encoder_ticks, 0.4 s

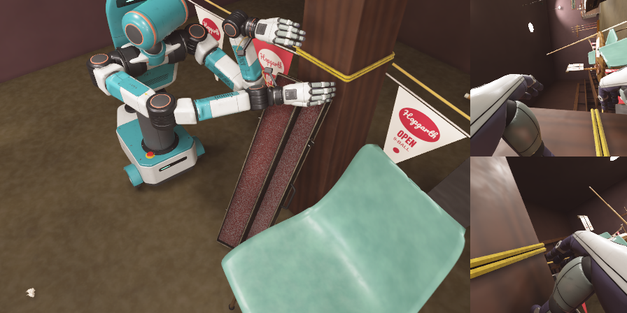R joints 114 -9 -87 63 155 24 -12, 731 360 842, 17 97 -17, 85 -6 52, 75, tips 10 1 121, 21 91 122, 4 91 123, -13 91 119, -27 91 104. L joints 88 14 -5 129 -13 -100 -43, 637 308 969, 57 75 -32, -77 36 -52, 93, tips 15 25 115, 21 -118 110, 3 -119 114, -12 -120 110, -29 -115 88. Torso joints 23. Camera 1444 -438 1583, -59 37 -72, 55 83 -3
3350,1950,1054,2766,3812,2325,1907,75,10,1,121,21,91,122,4,91,123,-13,91,119,-27,91,104,3048,2211,1986,3519,1899,911,1555,93,15,25,115,21,-118,110,3,-119,114,-12,-120,110,-29,-115,88,23

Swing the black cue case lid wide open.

3375,1979,1047,2802,3848,2331,1896,74,14,3,122,21,90,122,4,91,123,-13,91,119,-27,91,104,3048,2210,1986,3518,1899,911,1555,93,14,25,115,21,-118,110,4,-119,114,-12,-120,110,-29,-114,88,23
